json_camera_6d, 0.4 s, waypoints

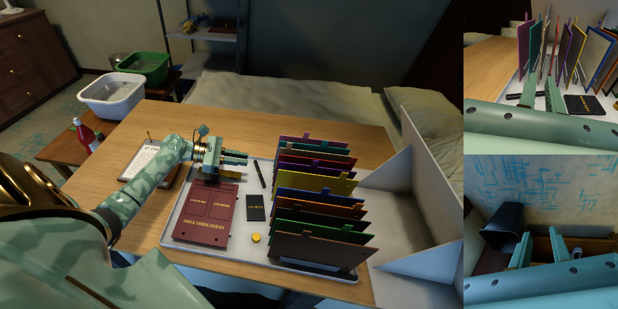R 313 914 374, 38 76 52, 4 -58 81, 30. L 37 15 657, 99 15 7, -8 80 -59, 15. Base. Head 39 46. Camera 1360, 0 -70 -72
{"right": {"position": [0.313, 0.914, 0.374], "rotation": [-0.923, 0.294, 0.250, 0.036, -0.580, 0.814], "gripper": 0.030}, "left": {"position": [0.037, 0.015, 0.657], "rotation": [0.149, -0.580, -0.801, -0.081, 0.800, -0.595], "gripper": 0.015}, "base": [0.000, 0.000, 0.000], "head": [0.681, 0.802]}

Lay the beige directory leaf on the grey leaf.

{"right": {"position": [0.313, 0.914, 0.374], "rotation": [-0.923, 0.292, 0.250, 0.036, -0.581, 0.813], "gripper": 0.030}, "left": {"position": [0.078, 0.005, 0.659], "rotation": [0.005, -0.687, -0.727, -0.183, 0.714, -0.676], "gripper": 0.015}, "base": [0.000, 0.000, 0.000], "head": [0.665, 0.805]}
